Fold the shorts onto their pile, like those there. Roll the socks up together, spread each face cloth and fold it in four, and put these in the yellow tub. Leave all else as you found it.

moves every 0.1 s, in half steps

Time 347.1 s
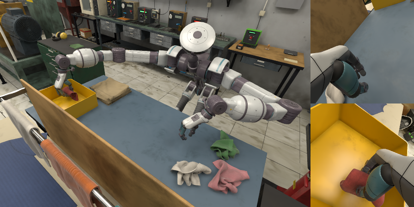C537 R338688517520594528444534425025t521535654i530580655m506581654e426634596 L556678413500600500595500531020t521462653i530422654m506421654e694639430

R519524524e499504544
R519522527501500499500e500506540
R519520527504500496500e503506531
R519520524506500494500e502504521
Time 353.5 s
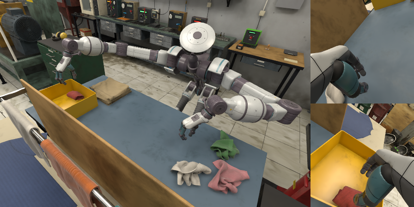C537 R346657516508599510442513420064t521516653i530600655m506600655e428628615 L556678413500600500595500531020t521462653i530422654m506421654e694640429

R546488467497494503500t501507500i500496500m500498500
R562488457497492503500t500502500i500497500m500497500
R572494450497490500500t500504500i500497500
R582494443497488500500t500512498i500492499m500495499
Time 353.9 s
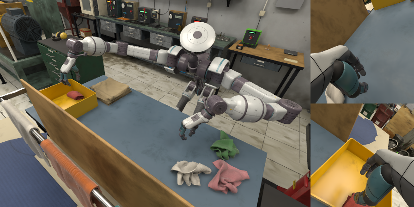C537 R359655507505599509446510416056t522521653i530597655m506597655e428627618 L556678413500600500595500531020t521462653i530422654m506421654e694639429

R587494440497488500500t500502500i500497500m500497500e500498500
R594494436497486500500m500499500e499494493
R597494433497486500500t500502500i500498500m500498500e498498487
R596496431497484500500t500499500i500499500m500499500e497498483
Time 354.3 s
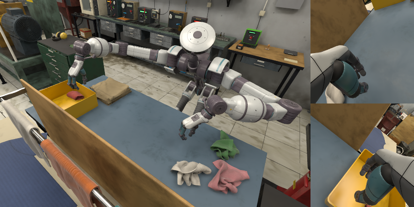C537 R375654496504600508453509412050t522524653i530593654m506595654e428627617 L556678413500600500595500531020t521462653i530422654m506421654e694639429

R593496431497484500500t500503500i500496500m500496500
R590498437497486500500t500502500i500496500m500495500
R587498440497486500500
R582500443499488499500t500504500i500497500m500499500e495496468
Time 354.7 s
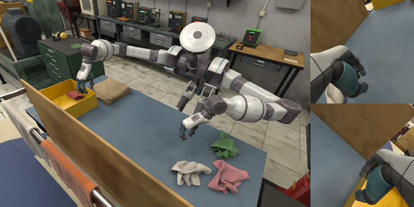C537 R394653483502600507462507408042t522527653i530588654m506590654e427627612 L556678413500600500595500531020t521462653i530422654m506421654e694639429

R577502444499488499500t500510498i500494499m500498499e497492469
R577502444499488499500t499500500i500501500m500499500e497496466
R579500446497486500500t500497501e497496463
R577504447497486500500i500503501e497498460
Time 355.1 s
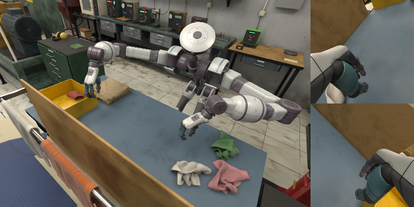C537 R411654471501600506472506404039t521529653i530588654m506589654e427626605 L556678413500600500595500531020t521462653i530422654m506421654e694639429

R576502446497486500500e498496462
R576504446499486499500e498500456
R577504444497486500500e500494455
R577510444497486500500
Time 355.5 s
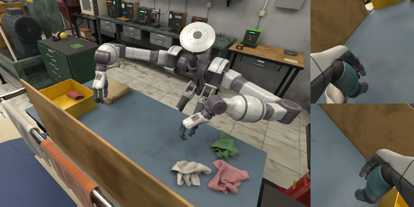C537 R425655461501600505480505402040t522528653i530588655m506589654e426625596 L556678413500600500595500531020t521462653i530422654m506421654e694639429

R577506444497486500500
R579508446499486499500
R576508446499486499500e504498445
R576510446499484499500e505496446
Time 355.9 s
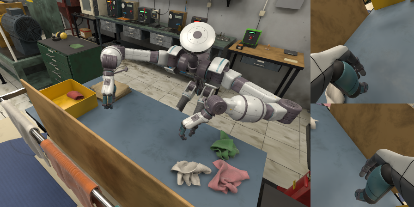C537 R440656450500600504489504401040t522528653i530588655m506589654e427625585 L556678413500600500595500531020t521462653i530422654m506421654e694639429

R576510446497484500500e507496445
R577510444497484500500e508502441
R576512446497486500500e509506439
R576514446499484499500e511506441
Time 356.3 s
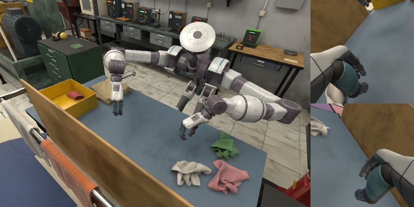C537 R458659437500600502502502400040t522528653i530588655m506589654e428625573 L556678413500600500595500531020t521462653i530422654m506421654e694639429

R577514447499484499500e514502438
R579514446497484500500e515502439
R577516444497484500500e516508438
R576518446497484500500e519510435
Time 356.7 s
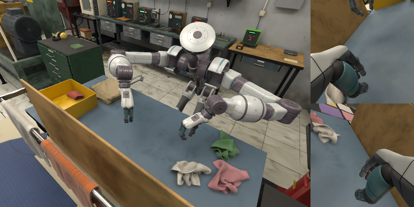C537 R471661428500600501512501401040t522528653i530588655m506589654e431625560 L556678413500600500595500531020t521462653i530422654m506421654e694639429

R576518446499484499500e523506431
R576516446497482500500
R576518446497482500500
R576520446497482500500
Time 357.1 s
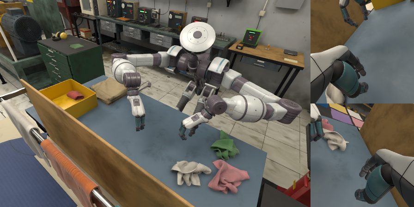C537 R487665417500600501524501403040t522528653i530588655m506588654e436627546 L556678413500600500595500531020t521462653i530422654m506421654e694639429

R574520444500484500500e533506432
R577522444500482500500e536506432
R576520446497482500500e538510433
R567520451497484500500e535514442
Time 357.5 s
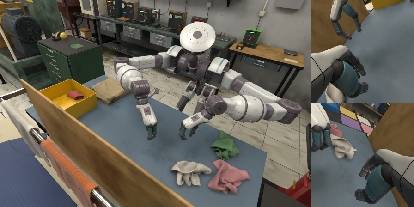C537 R504669404500600500537500407040t522528653i530588655m506589654e443629532 L556678413500600500595500532020t521462653i530422654m506421654e694639429

R556516460499488499500
R542514471500490500500
R528510480
R513504490497496500500
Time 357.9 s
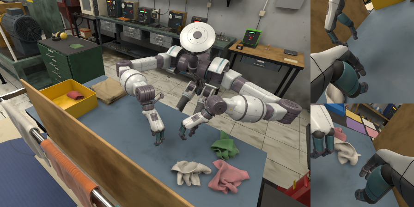C537 R511672399500600500542500409040t522528653i530588655m506589654e449631524 L556678413500600500595500531020t521462653i530422654m506421654e694639429

hold
hold
R500500500
hold
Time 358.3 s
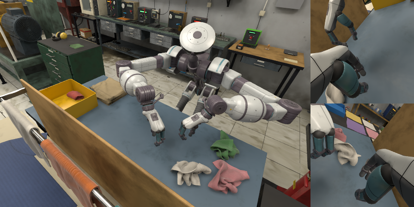C537 R511672399500600499543499410040t522528653i530588655m506588654e449632524 L556678413500600500595500531020t521462653i530422654m506421654e694639429

L510498496500496500500t500502500i500499500m500499500
L523492488500490500500
L542486480500482500500t500504500i500496500m500497500
L558482470500474500500i500497500
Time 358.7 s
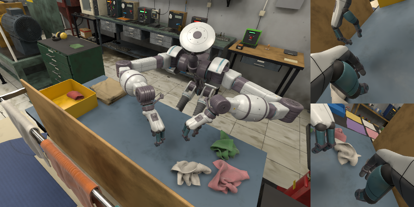C537 R511672398500600499543499410040t522528653i530588655m506588654e449632524 L562676410500600500592500540026t521465653i530419654m506419654e698639432

L570482463500468500500t500504500i500496500m500496500
L575484456500466500500t500504500i500496500m500496500
L576488451499464499500
L573492448499462499500t500503500i500497500m500497500
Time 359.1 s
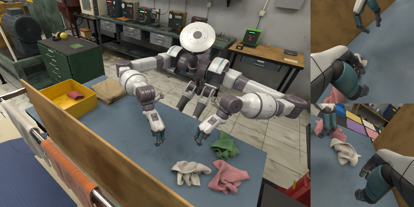C537 R512672399500600499543499410040t522528653i530588655m506588654e449632524 L577673401499600500580500561034t521469653i530415654m506415654e708637439

L569498444499462499500t500503500i500497500m500497500
L566502441501462499500t500504500i500497500m500497500
L559504443501466499500i500497500m500497500
L549506447499468499500t500503500m500497500
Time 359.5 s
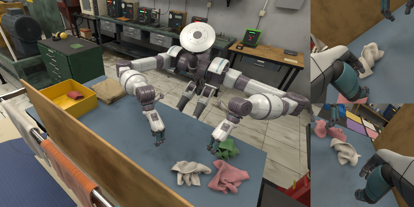C537 R512672399500600499543499410040t522528653i530588655m506588654e449632524 L589673389499600501562500579042t521473653i530411654m506411654e714637445

L534506457499474499500i500498500
L522504469499482499500
L514502480499490499500t501501501
hold
